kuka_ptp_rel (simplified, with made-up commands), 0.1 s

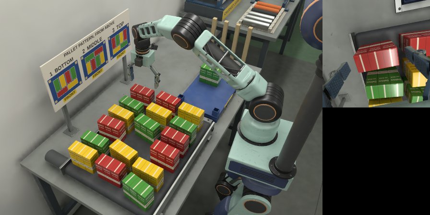R joints -3 52 -34 77 30 60 56, 599 -180 140, 0 -1 -100, -100 3 0, 125. Torso joints 424. Base. Camera 56 843 1065, 29 -66 -69, -91 -41 0

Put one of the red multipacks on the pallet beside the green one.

PTP_REL {A1 -0.39, A2 0.04, A3 -0.11, A4 0.27, A5 0.04, A6 -0.28, A7 0.86}
